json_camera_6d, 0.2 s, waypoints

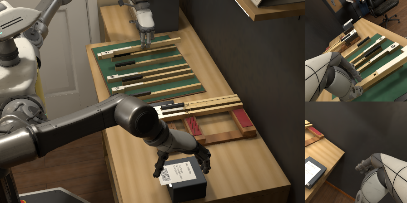R 69 168 1170, 1 78 63, 97 -15 17, 104, tips 9 -10 133, 25 112 135, 7 113 135, -11 113 131. L -37 -251 1990, 1 78 62, -31 -59 75, 7, tips 16 -38 135, 26 -61 136, 7 -61 135, -10 -44 63. Base. Camera 1152, -1 -78 -63
{"right": {"position": [0.069, 0.168, 1.170], "rotation": [-0.227, -0.608, 0.761, 0.974, -0.148, 0.172], "gripper": 0.104, "thumb": [0.009, -0.010, 0.133], "index": [0.025, 0.112, 0.135], "middle": [0.007, 0.113, 0.135], "ring": [-0.011, 0.113, 0.131]}, "left": {"position": [-0.037, -0.251, 1.990], "rotation": [-0.951, 0.203, -0.233, -0.309, -0.591, 0.745], "gripper": 0.007, "thumb": [0.016, -0.038, 0.135], "index": [0.026, -0.061, 0.136], "middle": [0.007, -0.061, 0.135], "ring": [-0.010, -0.044, 0.063]}, "base": [0.000, 0.000, 0.000]}

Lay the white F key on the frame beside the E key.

{"right": {"position": [0.069, 0.169, 1.171], "rotation": [-0.227, -0.609, 0.760, 0.974, -0.148, 0.172], "gripper": 0.104, "thumb": [0.009, -0.010, 0.133], "index": [0.025, 0.112, 0.135], "middle": [0.007, 0.113, 0.135], "ring": [-0.011, 0.113, 0.131]}, "left": {"position": [-0.018, -0.240, 1.952], "rotation": [-0.954, 0.197, -0.226, -0.300, -0.593, 0.748], "gripper": 0.000, "thumb": [0.018, -0.056, 0.128], "index": [0.024, -0.051, 0.132], "middle": [0.006, -0.054, 0.132], "ring": [-0.010, -0.045, 0.061]}, "base": [0.000, 0.000, 0.000]}
